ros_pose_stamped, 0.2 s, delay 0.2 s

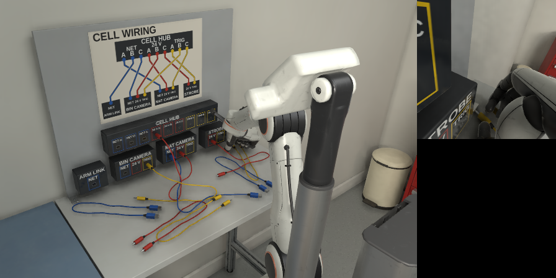R 688 -362 3, 43 -2 -90, 17 -98 10, 8, tips 24 45 155, 25 88 156, 9 61 105, -14 57 94, -30 55 85. Base. Camera -317 573 772, 69 -55 -47, -62 -79 1
pose: {position: {x: 0.6877, y: -0.3617, z: 0.0029}, orientation: {x: 0.971, y: 0.092, z: 0.218, w: 0.030}}
gripper: {position: 0.0085}
thumb: {thumb_x: 0.0239, thumb_y: 0.0449, thumb_z: 0.1548}
index: {index_x: 0.0254, index_y: 0.0879, index_z: 0.1562}
middle: {middle_x: 0.0087, middle_y: 0.0615, middle_z: 0.1049}
ring: {ring_x: -0.0141, ring_y: 0.0570, ring_z: 0.0935}
little: {little_x: -0.0303, little_y: 0.0550, little_z: 0.0846}
base: {forward: 0.0000, left: 0.0000, turn_left: 0.000}

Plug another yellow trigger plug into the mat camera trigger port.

pose: {position: {x: 0.6860, y: -0.3614, z: -0.0043}, orientation: {x: 0.971, y: 0.091, z: 0.219, w: 0.030}}
gripper: {position: 0.0088}
index: {index_x: 0.0248, index_y: 0.0889, index_z: 0.1566}
middle: {middle_x: 0.0086, middle_y: 0.0616, middle_z: 0.1052}
ring: {ring_x: -0.0142, ring_y: 0.0578, ring_z: 0.0927}
little: {little_x: -0.0298, little_y: 0.0550, little_z: 0.0846}
